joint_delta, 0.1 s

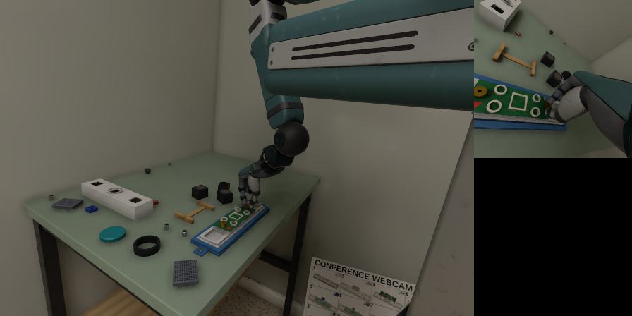R joints 2 75 134 -67 0, 373 6 839, 2 0 -100, 100 -3 2, 1, tips 11 35 124, 16 57 125, 7 44 67. Torso joints 837. Base. Camera -107 387 1133, 79 -55 -26, -55 -83 8

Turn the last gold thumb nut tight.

R529542500432767499t506509498i501493498m500500499 B500500500
